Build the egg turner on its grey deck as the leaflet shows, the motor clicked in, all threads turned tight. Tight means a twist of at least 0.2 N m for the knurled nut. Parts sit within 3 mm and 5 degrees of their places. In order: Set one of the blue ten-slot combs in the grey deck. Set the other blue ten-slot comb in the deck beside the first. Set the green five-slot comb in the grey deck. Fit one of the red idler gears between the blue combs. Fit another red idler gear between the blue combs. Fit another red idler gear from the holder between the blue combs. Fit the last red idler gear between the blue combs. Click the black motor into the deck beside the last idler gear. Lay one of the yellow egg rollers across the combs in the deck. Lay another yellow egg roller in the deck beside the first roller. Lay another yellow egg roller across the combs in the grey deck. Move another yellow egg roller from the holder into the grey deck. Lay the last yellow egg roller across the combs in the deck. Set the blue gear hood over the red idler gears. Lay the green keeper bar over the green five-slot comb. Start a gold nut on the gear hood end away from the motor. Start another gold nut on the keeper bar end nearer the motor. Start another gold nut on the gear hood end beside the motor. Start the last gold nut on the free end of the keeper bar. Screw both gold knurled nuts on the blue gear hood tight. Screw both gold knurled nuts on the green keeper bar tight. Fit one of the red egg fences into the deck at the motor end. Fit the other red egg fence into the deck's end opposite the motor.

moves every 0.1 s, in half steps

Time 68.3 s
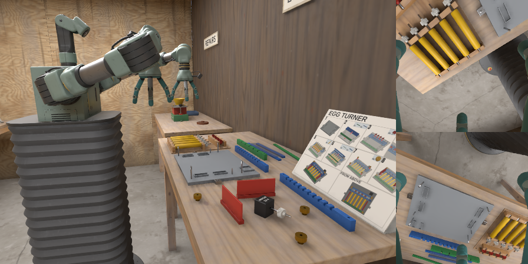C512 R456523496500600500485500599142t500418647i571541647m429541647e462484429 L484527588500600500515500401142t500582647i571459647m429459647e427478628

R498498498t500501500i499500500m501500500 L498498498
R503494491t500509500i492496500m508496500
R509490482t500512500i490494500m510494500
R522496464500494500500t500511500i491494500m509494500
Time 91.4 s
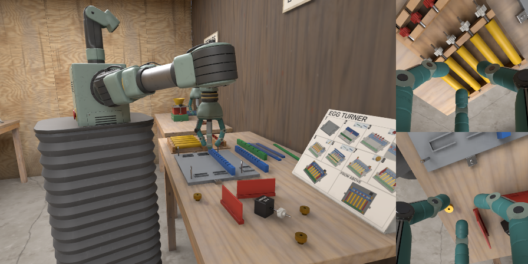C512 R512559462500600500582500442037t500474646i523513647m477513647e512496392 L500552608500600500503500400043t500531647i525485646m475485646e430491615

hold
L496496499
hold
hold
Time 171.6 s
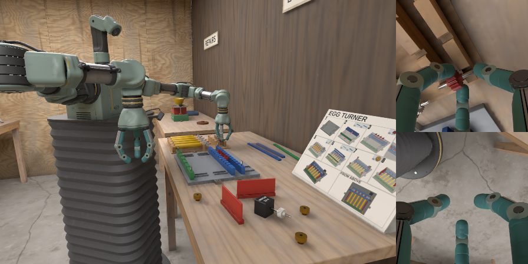C512 R455559427500600499516499401037t500474646i523513647m477513647e405496378 L536588601500600500597500524027t500525646i517491647m483491647e479520640

L504452453
L508454430
L508462421
L505476438
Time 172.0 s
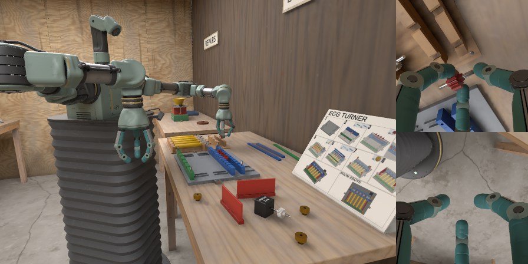C512 R455559427500600499516499401037t500474646i523513647m477513647e405496378 L538581592500600500597500524026t500525646i517491647m483492647e483518636

L502486465
L500494488498500500500
hold
hold
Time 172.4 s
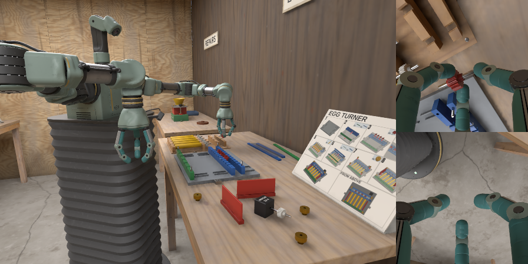C512 R455559427500600499516499401037t500474646i523513647m477513647e405496378 L538579588500600500597500524026t500525646i517491647m483492647e485518634

hold
L500492467
L504486432
L509482393
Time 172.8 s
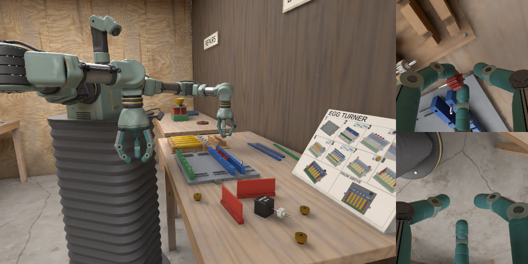C512 R455559427500600499516499401037t500474646i523513647m477513647e405496378 L538579584500600500597500524026t500525646i517491647m483492647e487518632

L511480372
L509480360
L507482357
L500484356
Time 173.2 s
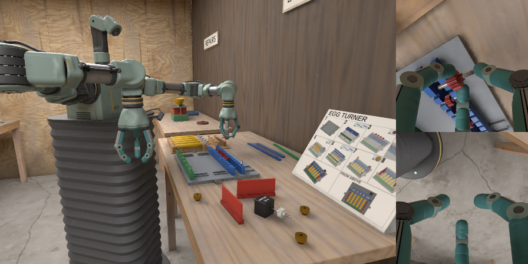C512 R455559427500600499516499401037t500474646i523513647m477513647e405496378 L540576562500600500597500524026t500525646i517491647m483492647e498519618

L498486356
L493490357
L490494355
L488500356
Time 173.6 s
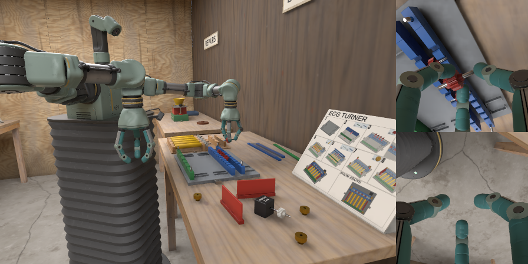C512 R455559427500600499516499401037t500474646i523513647m477513647e405496378 L540574539499600500597501524026t500525646i517491647m483492647e506519600

L490506355
L491520361
L493534369
L496550397
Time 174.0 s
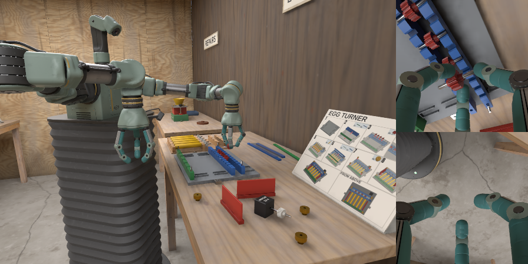C512 R455559427500600499516499401037t500474646i523513647m477513647e405496378 L538577516499600500597501524026t500525646i517491647m483492647e510521580

L497558429
L498546464
hold
hold
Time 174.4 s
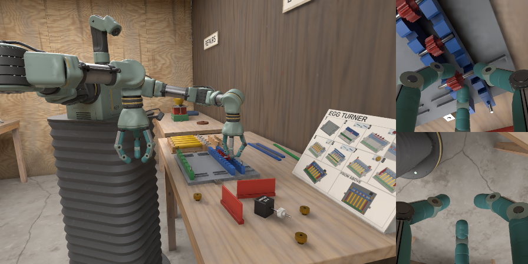C512 R455559427500600500516500401037t500474646i523513647m477513647e405496378 L538585507499600500597501524026t500525646i517491647m483492647e510526571

hold
hold
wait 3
L499498504
hold
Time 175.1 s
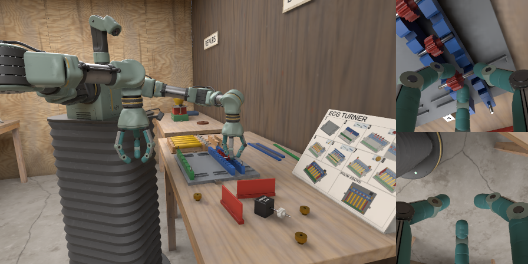C512 R455559427500600500516500401037t500474646i523513647m477513647e405496378 L538585507500600500597500524026t500525646i517491647m483492647e510526571

hold
hold
L496502501
L494506499
L494508499
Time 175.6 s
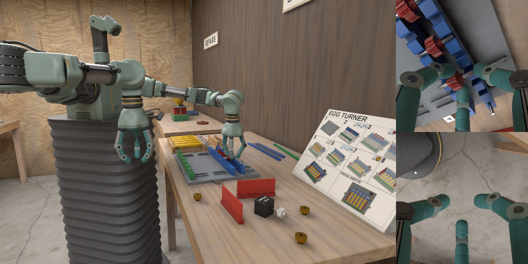C512 R455559427500600500516500401037t500474646i523513647m477513647e405496378 L538586507500600500597500524026t500525646i517491647m483492647e510526571

L496506499
L498506500
L498506502
L498508502
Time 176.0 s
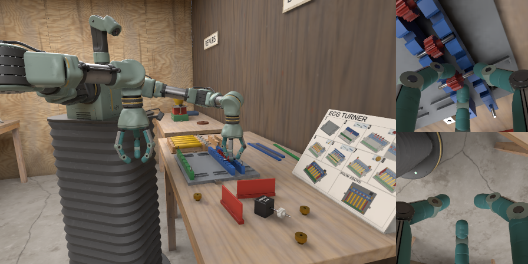C512 R455559427500600500516500401037t500474646i523513647m477513647e405496378 L538587507500600500597500524026t500525646i517491647m483492647e509527571

L498510502
L498512502
L498512500
L498510500
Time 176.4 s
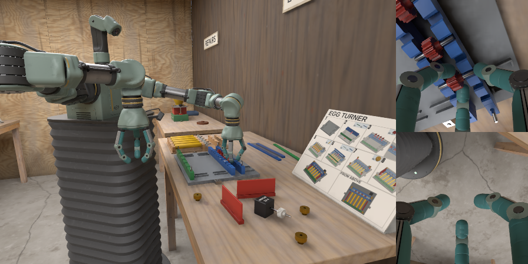C512 R455559427500600500516500401037t500474646i523513647m477513647e405496378 L538589507500600500597500524026t500525646i517491647m483492647e509528571

L498508502
L498506502
hold
hold
Li500499500m501499500
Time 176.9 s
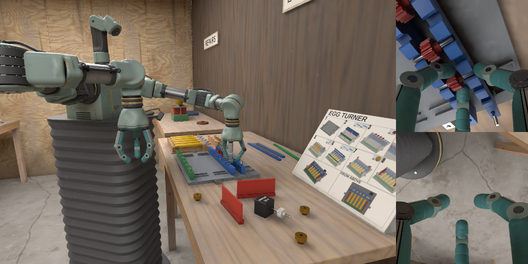C512 R455559427500600500516500401037t500474646i523513647m477513647e405496378 L538590507500600500597500524026t500526646i517492647m483492647e509529571

hold
Lt500501500m499500500
Lt500503500i501499500m499499500
Lt500504500i502498500m497498500
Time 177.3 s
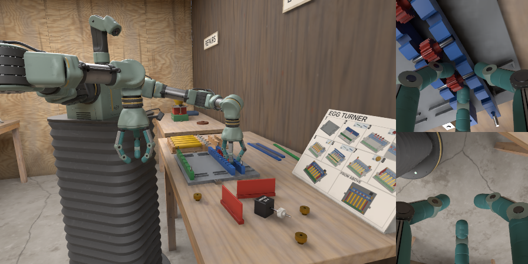C512 R455559427500600500516500401037t500474646i523513647m477513647e405496378 L538590507500600500597500524030t500527646i519491647m481491647e509529571

Li503498500
Lt500499500
Li504497500m496497500
hold
hold
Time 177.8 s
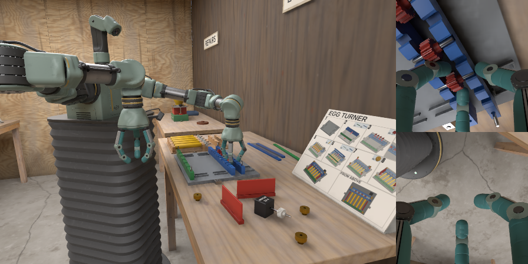C512 R455559427500600500516500401037t500474646i523513647m477513647e405496378 L538590507500600500597500524036t500527646i522488647m477488647e509529571

R503488495t500492500i507504500m493504500 L498480502m499498499
R510480488t500487500i511506500m489506500 L495460505500498500500i501498499
R523486471 L487438519500496500500i501499500
R535502455 L474426537500490500500m500499500
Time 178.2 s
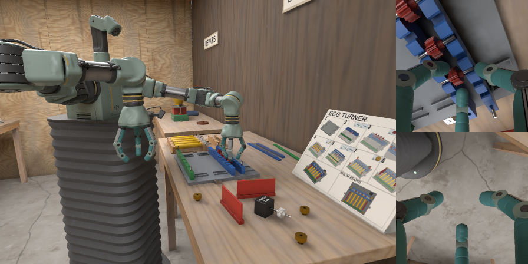C512 R457557425500600500516500401057t500463647i531518647m469518647e405495378 L537586507500600500597500525038t500527646i524486646m476487646e510526572

R548524439 L459428564500484500500
R556538427 L443436588500478500500
R558546425 L432444606500474500500
R554544429 L427450613500472500500i499500500
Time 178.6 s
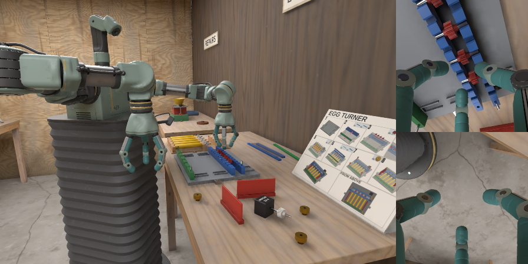C512 R465562414500600500516500401062t500461646i534519647m466519647e405498378 L530575519500600499594500535039t500527646i524486647m476486646e509521587

R538530451 L425452615500472500500
R519516472 L425454615500470502500
L425454613500470502500e459490609
L425456615500470502500e452490606
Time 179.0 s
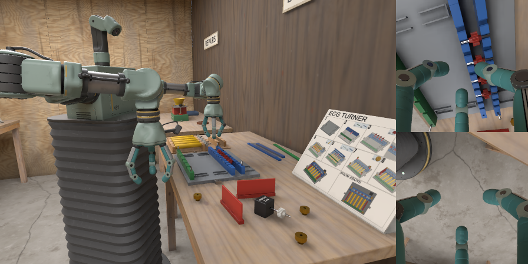C512 R470567407500600500516500401062t500461646i534519647m466519647e407499378 L518567538501600499587500550038t500527646i524486647m476486646e504519606

L425456613502472502500
L427456613502472502500
L427456613502472502500
L428462610500474500500
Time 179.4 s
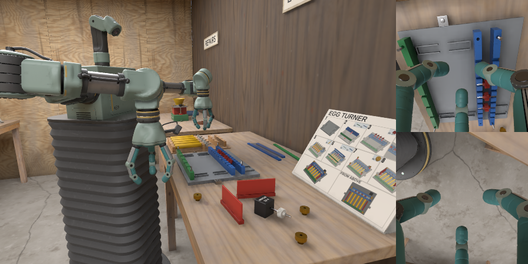C512 R470567407500600500516500401062t500461646i534519647m466519647e407499378 L507560556500600500577500563038t500527646i524486647m476486646e494516623

L438484595500478500500
L450504574500484502500
L469512544
hold
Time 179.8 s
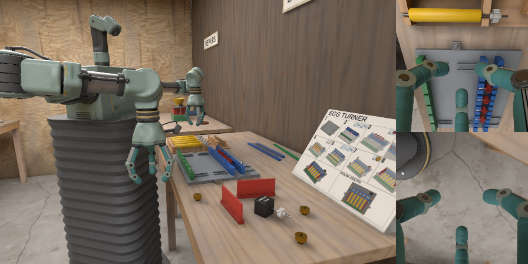C512 R470567407500600500516500401062t500461646i534519647m466519647e407499378 L498559569500600500570500571038t500527646i524486647m476486646e484515636

hold
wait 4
L498500500
hold
hold
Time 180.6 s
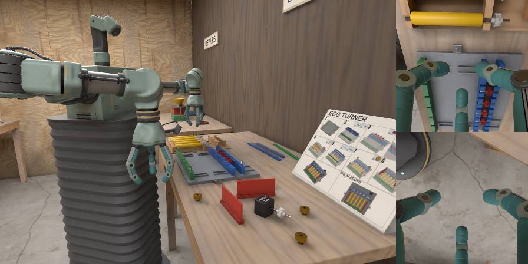C512 R470567407500600499516500401062t500461646i534519647m466519647e407499378 L498560570500600500570500571038t500527646i524486647m476486646e483516637

L498500500 B500498503
B502493513
B504486528
B506479543
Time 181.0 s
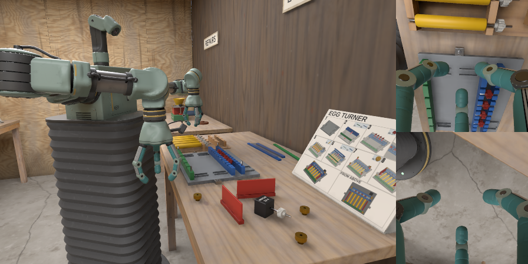C512 R476566408500600499521499402062t500461646i534519647m466519647e412499376 L495560572500600500566500575038t500527646i524486647m476486646e479516637

B508473556
B510468566
B511465572
B512464575
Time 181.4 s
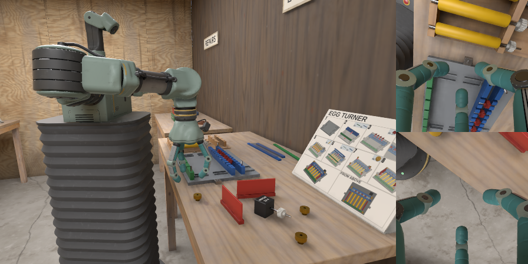C512 R497567411500600499539499408062t500461646i534519647m466519647e439499368 L484560576500600500551500586038t500527646i524486647m476486646e457516637

B512464576
B511465573
B510468567
B508472557
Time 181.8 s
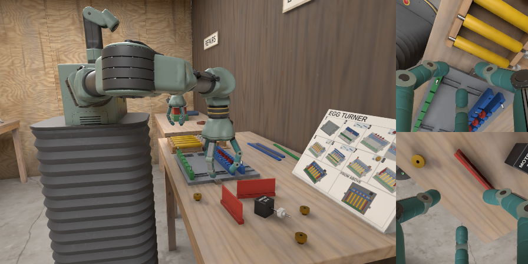C512 R519567419500600500557500418062t500461646i534519647m466519647e471499366 L472560578500600500532500595038t500527646i524486647m476486646e432516633

B506478545
B504485530
B502493515
hold
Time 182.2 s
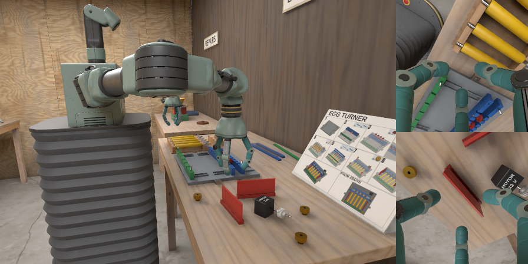C512 R526567423500600500563500423062t500461646i534519647m466519647e486499367 L468560578500600500525500597038t500527646i524486647m476486646e421516629

hold
hold
hold
hold
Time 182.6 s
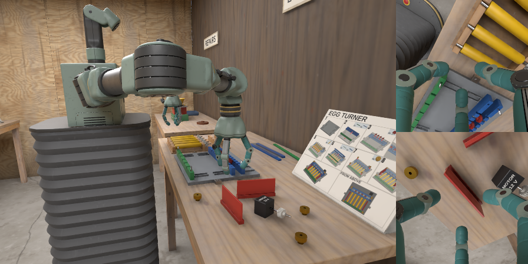C512 R526567424500600500563499423062t500461646i534519647m466519647e486499367 L468560578500600500525500597038t500527646i524486647m476486646e421516629

R521510492
R546522484
R573538475
R588548468500498500500
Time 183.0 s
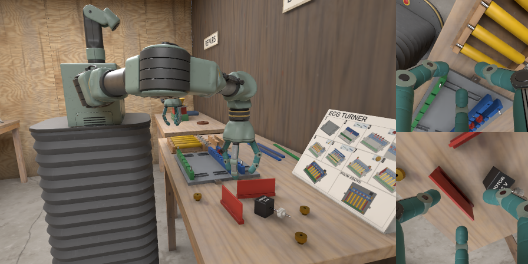C512 R533571421500600500563500422062t500461646i534519647m466519647e488500368 L468560578500600500525500597038t500527646i524486647m476486646e421516629

R593554465
R587556466
R569558475
R548554483
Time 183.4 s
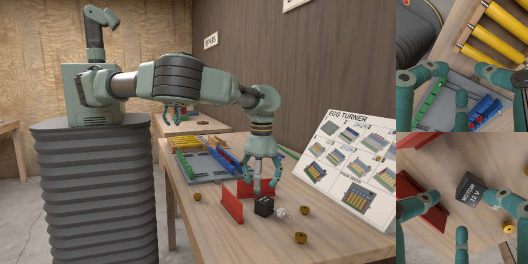C512 R547580416500600500564500423062t500461646i534519647m466519647e493504373 L468560578500600500525500597038t500527646i524486647m476486646e421516629

R525540491
hold
hold
hold
hold
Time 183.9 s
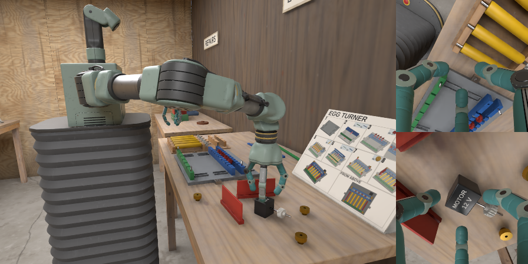C512 R549584415500600500564500423062t500461646i534519647m466519647e495506375 L468560578500600500525500597038t500527646i524486647m476486646e421516629

hold
hold
R498498500
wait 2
R499510504500498500500
R499522506
R497534507502496500500
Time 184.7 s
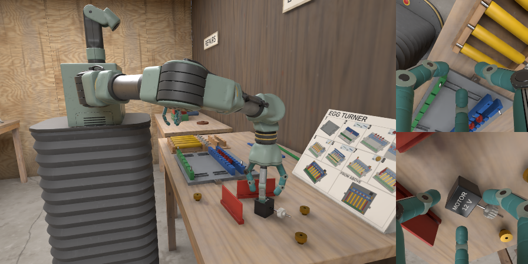C512 R549585416500600500565500424062t500461646i534519647m466519647e495507375 L468560578500600500525500597038t500527646i524486647m476486646e421516629

R497538505
R496536503
R498528500500500500500
hold
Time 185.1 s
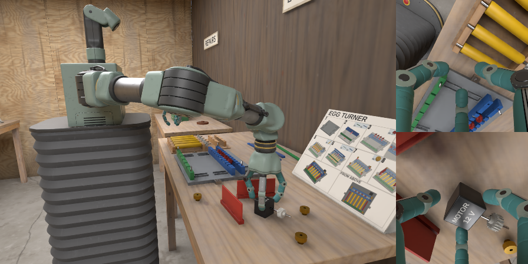C512 R549591417500600500565500424062t500461646i534519647m466519647e496510376 L468560578500600500525500597038t500527646i524486647m476486646e421516629

R498506500
R498502500
hold
hold
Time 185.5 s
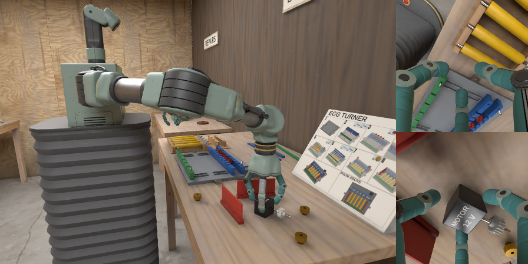C512 R549592417500600500565500424062t500461646i534519647m466519647e496511376 L468560578500600500525500597038t500527646i524486647m476486646e421516629

hold
Rt500518500i491495500m509495500
hold
hold
Ri495497500m508496499
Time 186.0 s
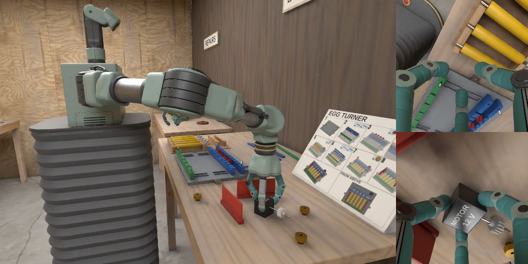C512 R549592417500600500565500424043t500476647i528516647m471516648e496511377 L468560578500600500525500597038t500527646i524486647m476486646e421516629

Rt500505499i492497498m511495497
Rt500507499i489495497m515493496
Rt500509498i486495495m517493494
Rt500510497i483494493m519492492
Rt500511496i481493492m521491491
Rt500512495i479492490m522490489
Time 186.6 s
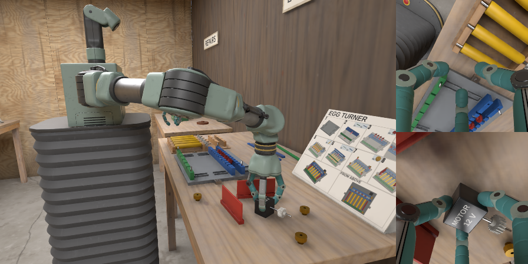C512 R549592417500600500565500424040t500478647i528515647m473516647e496511377 L468560578500600500525500597038t500527646i524486647m476486646e421516629

hold
hold
hold
R498486500
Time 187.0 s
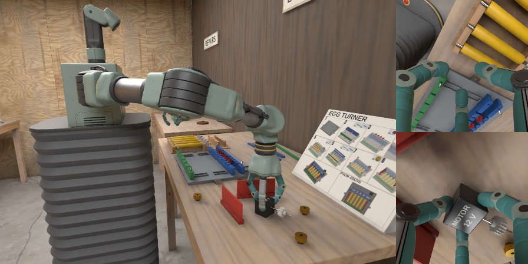C512 R549592417500600500565500424040t500479647i528515646m473516646e496511377 L468560578500600500525500597038t500527646i524486647m476486646e421516629

R498472500
R498454502
R497438507500504500500
R496418523500524500500
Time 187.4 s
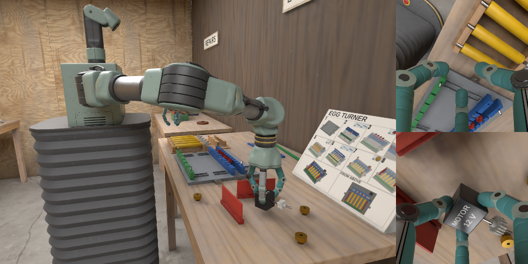C512 R549586417500600500564500424040t500479647i528515646m473516646e496508376 L468560578500600500525500597038t500527646i524486647m476486646e421516629

R496404543500546500500
R497404574500572500500
R496416602500588500500
R498440624500596500500
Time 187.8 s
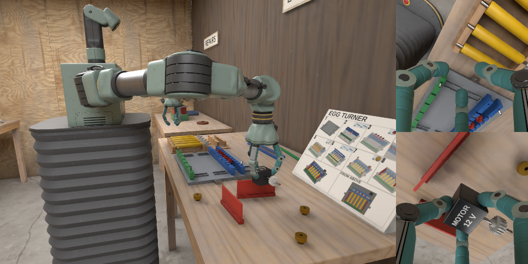C512 R549573427500600500537500407040t500479647i527515646m473516646e498502379 L468560578500600500525500597038t500527646i524486647m476486646e421516629

R498462636500600500500
R501482642500600500500
R504494644500602500500
R508504645500602500500
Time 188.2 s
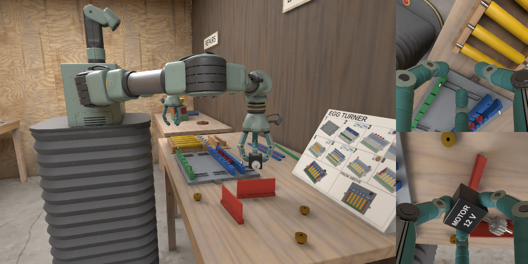C512 R550568449500600500482500402040t500479647i527515646m473516646e507502394 L468560578500600500525500597038t500527646i524486647m476486646e421516629

R514510644500602500500
R518514643500602500500
R524516642500602500500
R525520640500602500500
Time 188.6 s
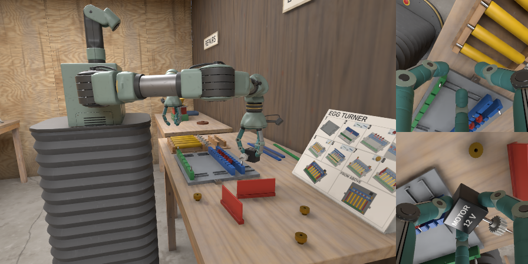C512 R554571475499600500427499432040t500479647i527515646m473516646e515506414 L468560578500600500525500597038t500527646i524486647m476486646e421516629

R527524637500600498500
R515536629500584498500
R501546616502564498500
R483558574502538498500
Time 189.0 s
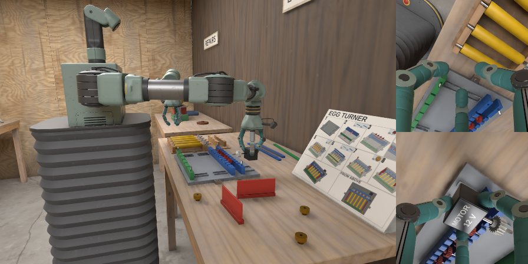C512 R556577496500600500404499471040t500479647i527515646m473516646e517512436 L468560578500600500525500597038t500527646i524486647m476486646e421516629

R471560530
R476544500
R484524493
R493506495
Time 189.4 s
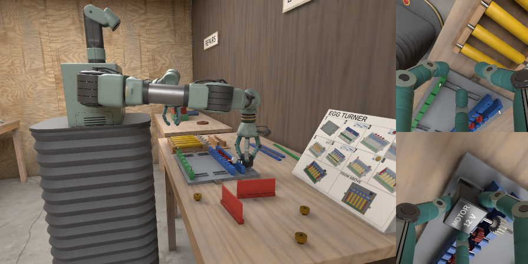C512 R553584498500600500403500476040t500479647i527515646m473516646e516518438 L468560578500600500525500597038t500527646i524486647m476486646e421516629

hold
hold
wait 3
R499498496
hold
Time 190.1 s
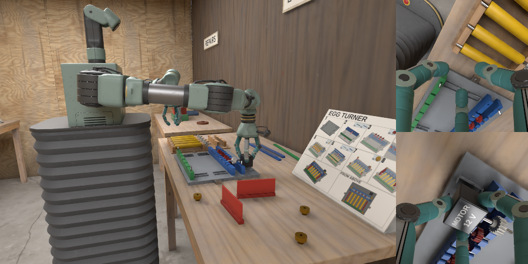C512 R553584498500600500403500475040t500479647i527515646m473516646e516518438 L468560578500600500525500597038t500527646i524486647m476486646e421516629

hold
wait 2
R498500498502500498500
R497502496501500496500
hold
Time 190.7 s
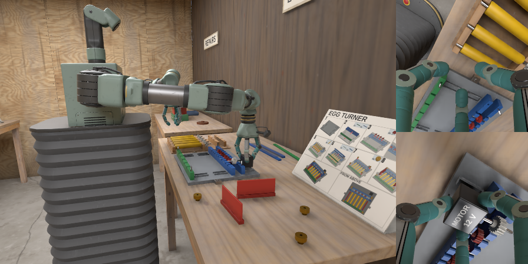C512 R553585498501600501403501475040t500479647i527515646m473516646e516518437 L468560578500600500525500597038t500527646i524486647m476486646e421516629

R497500496501500496500
hold
R498500498
R498502498
